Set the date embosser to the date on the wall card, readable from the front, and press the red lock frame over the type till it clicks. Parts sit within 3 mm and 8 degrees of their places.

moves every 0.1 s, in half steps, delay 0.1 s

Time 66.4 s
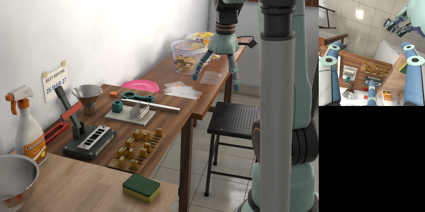C527 R551622541500600501445501417142t500418647i571541647m429541647e561529460

hold
B500499501
B501496503
B503492506
B504488509
B506484513
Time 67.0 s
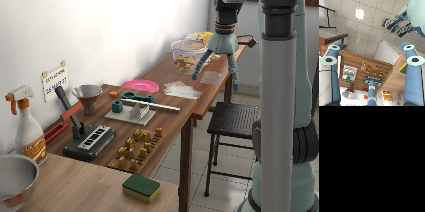C527 R551622542500600501445501416142t500418647i571541647m429541647e562529461

B507480515
B508477518
B508474520
B510471523
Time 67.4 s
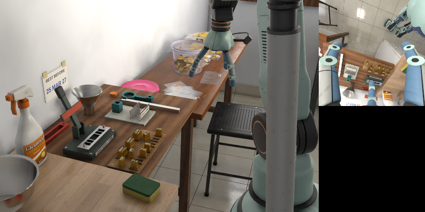C527 R548622551500600501450501413142t500418647i571541647m429541647e564529472

B511469524
B511467526
B512465527
B513464528
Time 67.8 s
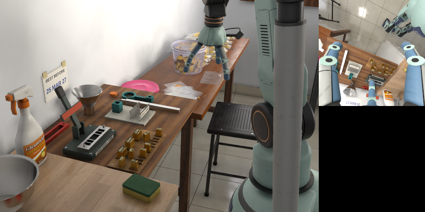C527 R543622564500600501457501410142t500418647i571541647m429541647e565529487

B513463529
B513462530
B513462530
B513463529
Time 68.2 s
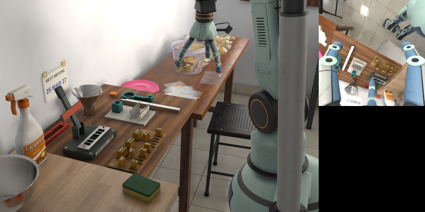C527 R538622576500600501464501407142t500418647i571541647m429541647e565529499

B513464528
B513465528
B512467526
B510469524
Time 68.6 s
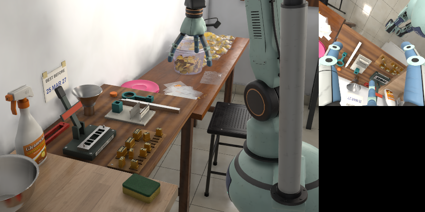C527 R529622591500600501473501404142t500418647i571541647m429541647e564529519

B509471522
B509475520
B508478518
B507481515
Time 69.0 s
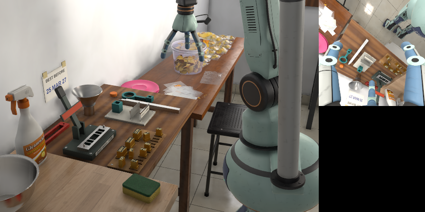C527 R523622601500600501480501402142t500418647i571541647m429541647e562529530

B505484512
B504487510
B503491507
B501496503
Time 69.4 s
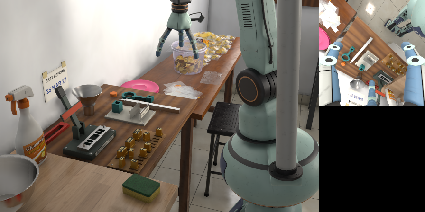C527 R519622605500600501483501401142t500418647i571541647m429541647e561529535

hold
hold
hold
hold
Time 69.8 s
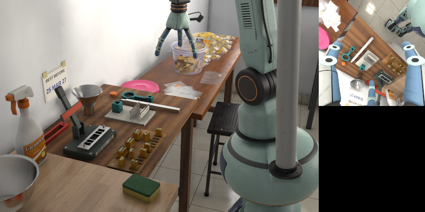C527 R519622606500600501483501401142t500418647i571541647m429541647e561529536

R495512485t500505500i495497500m505497500
R488526467500502500500t500512500i490494500m510494500
R483536452500504500500i490494500m510494500
R481544444500504500500t500509499i491495499m509495499
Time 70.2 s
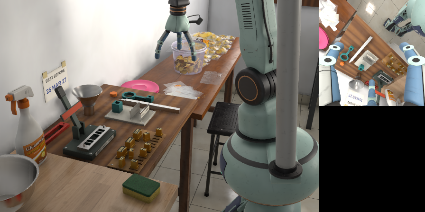C527 R518625603500600501483501401135t500424647i566538647m434538647e562528535

R478550437500506500500t500506500i491495500m509495500
R477552434500508500500t500506500i490495500m510495500
R476552432498508499500t500506500i490494500m510494500
R476552432497508501500t500507500i490494500m510494500
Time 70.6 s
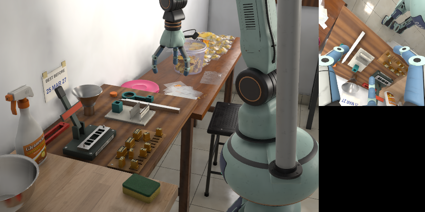C527 R513635589500600501478501402110t500434647i554531647m446531647e562528533

R475554433499508502500t500507500i490494500m510494500
R475554433500508500500t500508500i490494500m510494500
R477552434500508500500t500508500i490494500m510494500
R477552434499508502500t500509500i490494500m510494500
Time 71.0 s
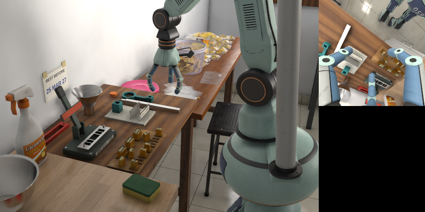C527 R507647574501600501472501404086t500443647i542524647m458524647e559529533

R479554438497508501500t500509500i489494500m511494500
R481560444497508501500t500511500i489494500m511494500
R485560463t500512500i489494500m511494500
R492558479499504502500t500512500i494496500m506496500
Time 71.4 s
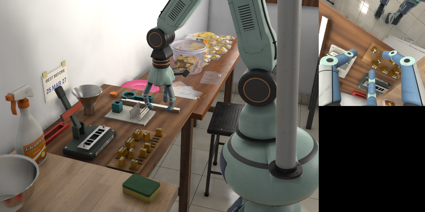C527 R502660561500600500466500406060t500454647i530517647m470517647e552531534

R496550491t500512500i495497500m505497500
R499542497500502500500t500512500i496498500m504498500
R500528500500502500500t500503499i494497498m506497498
R502518501t500513495i481489491m520489491
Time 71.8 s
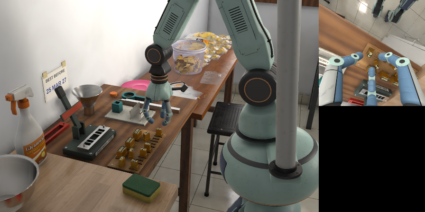C527 R501671558500600500464500407039t500470647i523513647m477513647e542535538

R502508501t500504499i495497498m505497498
Rt500515496i486492493m514492493
Rt500498503i510506505m490506505
hold
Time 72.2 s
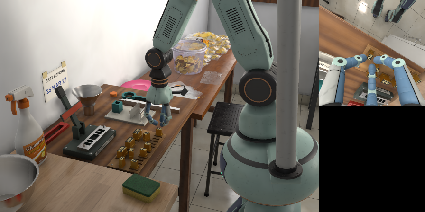C527 R501674558500600500464500407015t500479644i511507642m489507642e540536538

R499502502t500494503
R499510513
R499518525i502501500m498501500
R500524519
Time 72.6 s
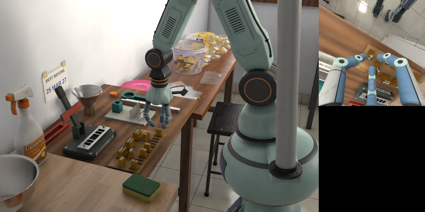C527 R501675560500600500464500407031t500476647i520512647m480512647e538537540

R503526507
R502522501
R500518500t500506500i495497500m505497500
R498512499t500512500i490494500m510494500
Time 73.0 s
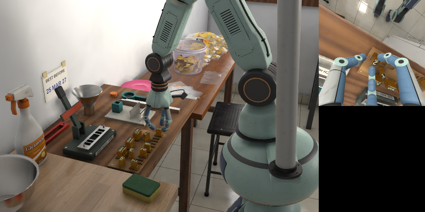C527 R501680561500600500464500407031t500476647i521512647m480512647e535539542

Rt500512500i490494500m510494500
R500502500t500500499i498499499m501499499
R502502501t500499497i495498495m504498495
Rt500502496i490496493m509496493
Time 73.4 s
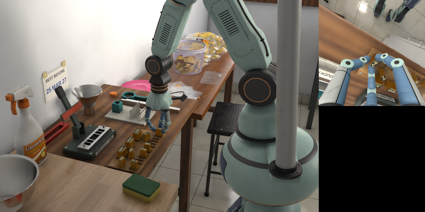C527 R501681561500600500464500407018t500485646i517508648m484508647e533540543

Rt500506496i488495493m512494493
hold
R500484500m511496495
R500464500
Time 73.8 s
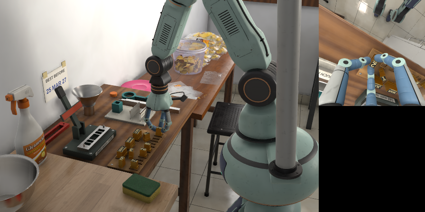C527 R501681561500600500464500407013t500490642i516506645m485505645e534540543

R490446496
R477436491m511498495
R451448480499500502500
R422474466496500502500
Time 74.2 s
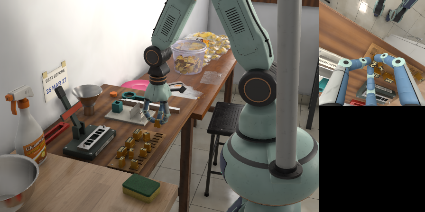C527 R498669560500600500464500407012t500490642i516505645m485505645e542535538

R407494460496500502500
R403500459496500502500
R405500460495500504500
R406500459495500504500
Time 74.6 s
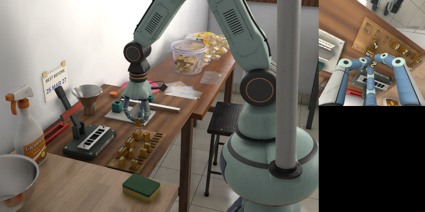C527 R480667552499600498464498407012t500490642i516505645m485505645e534538536

R404502458495498504500
R403502459495498504500
R411500462495500504500
R417500463495500504500
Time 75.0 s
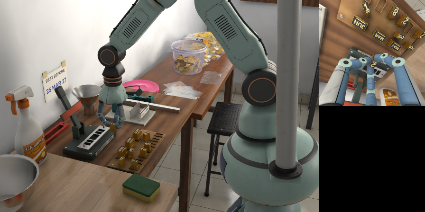C527 R456667542497600494465493407012t500490642i516505645m485505644e521547534

R427502470
R442504476498500503500
R461508483
R479514492
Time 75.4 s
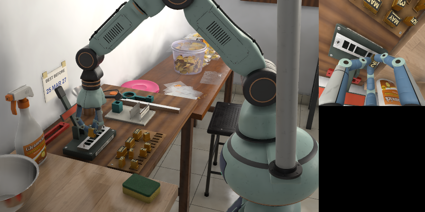C527 R443668536495600492465491407012t500490642i516505645m485505644e514553533

R492512498
hold
R500500500499500502500
hold
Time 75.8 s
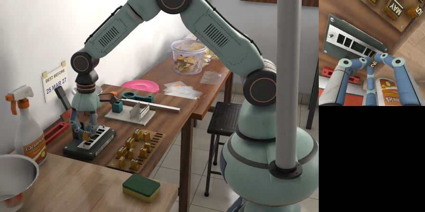C527 R440670534494600492465491407012t500490642i516505645m485505644e512555532

hold
R501504498503498502500
R501508498507496504500
R501510498507496504500
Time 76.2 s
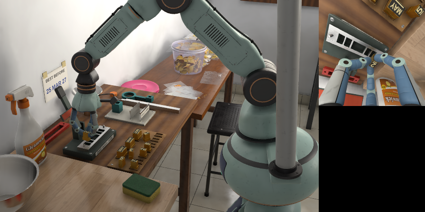C527 R440670534493600493465491407012t500490642i516505645m485505644e512555532

R500508500
R502508501
R502508501
R500508500
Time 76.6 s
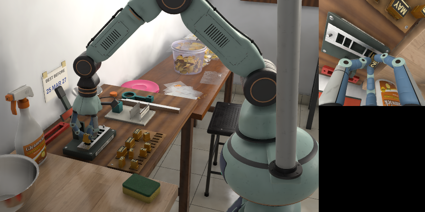C527 R440672534492600496467493406012t500490642i516505645m485505644e512555531

R500506500
R500504500
R502502501
R503502502
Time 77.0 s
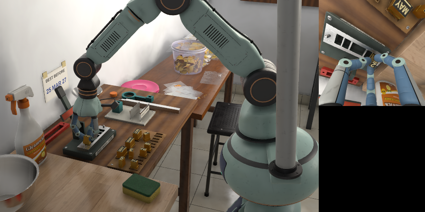C527 R440674534492600495467493406012t500490642i516505645m485505644e511556531

R503502502
R500502500502500497500
R497504498504500493500
R496508495508500491500
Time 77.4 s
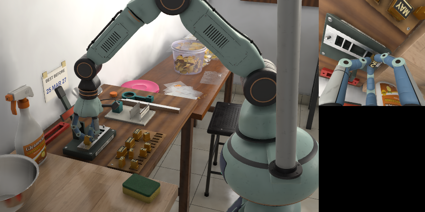C527 R440674535493600496467494406012t500490642i516506645m485505644e510557531

R495510497509500489500
R497508498507500493500
R498506499505500496500m511499495
R500504500502500497500
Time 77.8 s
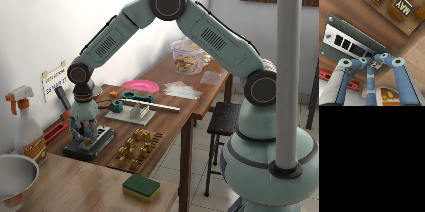C527 R440676534499600502467501406012t500490642i516505645m485505644e508559530

hold
hold
R500500500
Ri490498496m509498496
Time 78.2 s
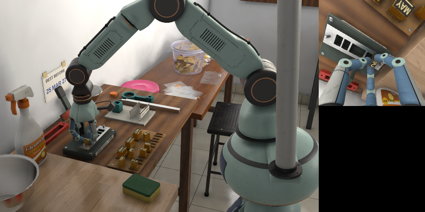C527 R440677534501600502467503406012t500490642i516506645m485505644e507560529

Ri495499498m504499498
Rt500499500i501500500m499500500
Rt500497500i502501500m498502500
hold
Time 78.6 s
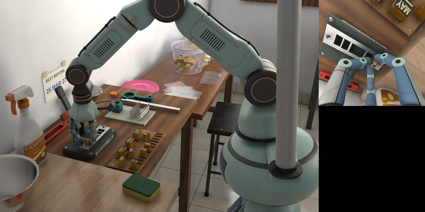C527 R440677534501600502467503406013t500490642i516506645m484505645e507560529

Ri501501500
hold
R501484498
R504462498500502500500
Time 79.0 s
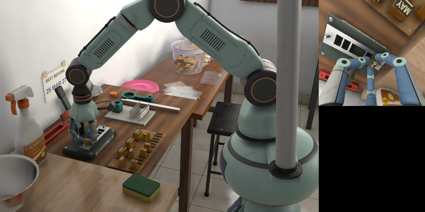C527 R440676534501600502467503406018t500487642i518506645m482506645e508559529

R520454486500512500500
R540460473500524500500t500496502i500502501m499502501
R557476464500536500500t500493503i501503501m499503501
R564492460500546500500t500492504i501504502m498504502
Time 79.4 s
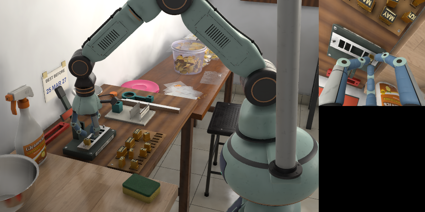C527 R444668531500600502458502409018t500486642i518507645m482507645e513553528

R569500456498554499500i501503501
R569502456498556499500t500497502m499502501
R568502457500556500500
R564502460500556500500t500499500
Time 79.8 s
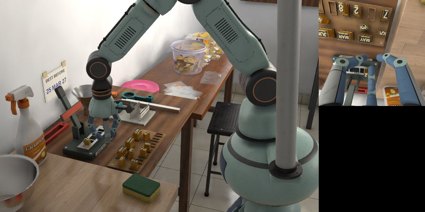C527 R461668521501600501424501435027t500478646i519511647m481510646e524544523

R566504458497554501500
R564504460497548501500
R557508464500540500500
R547516470500532500500
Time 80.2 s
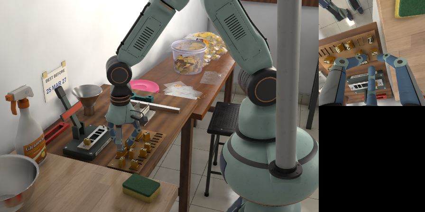C527 R474668513500600500406500466028t500478646i519511647m481511646e530540521

R530524481498522499500
R515526491498516499500
R505520499
R500508500500502500500
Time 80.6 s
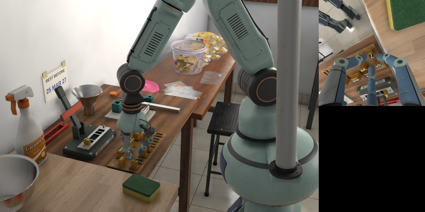C527 R481674508500600500401500484028t500478646i519511647m481511646e530540519

R500500500
hold
R500500500
R498506496
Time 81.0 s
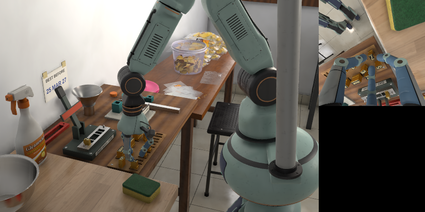C527 R481674508500600500401500485028t500478646i519511647m481511646e530540519

R495516490
R495522490
R499524495
R500522500
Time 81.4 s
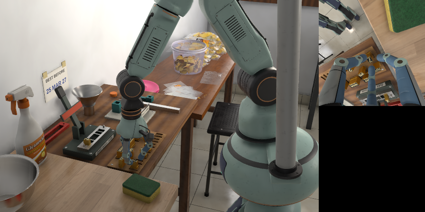C527 R480677506500600500401500485028t500478646i519511647m481511646e527542518

R502518501t500502500i498499500m502499500
R500512500t500511500i490494500m510495500
R500506500t500511500
R500504500t500502499i496498498m504498498
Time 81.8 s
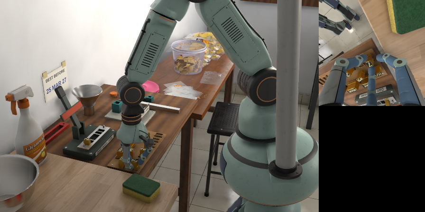C527 R480681506500600500401500485020t500482647i515508647m484510647e524544518

Rt500504496i495498495m508493494
Rt500507494i492496493m512490490
Ri493496495m511491492
Rt500510496i494496497m512490493
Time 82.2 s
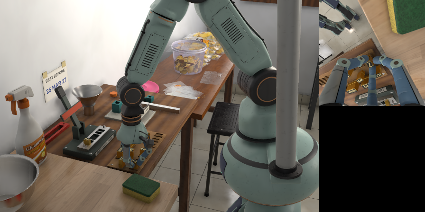C527 R480681506500600500401500485014t500482646i508505643m486510646e524545518

R500484500i497498499m511490494
R500464500m510489494
R494446506
R487434518503500499500t500507497i500500501m506490496
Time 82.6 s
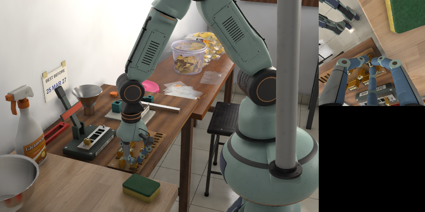C527 R480678506500600500401500485011t500483646i506504642m487510646e527543518

R468446544t500508497i499500500m507489496
R451476569504500500500t500509496i498499498m508488494
R442494584505500499500t500510496i496498497m510487493
R439500585505500499500
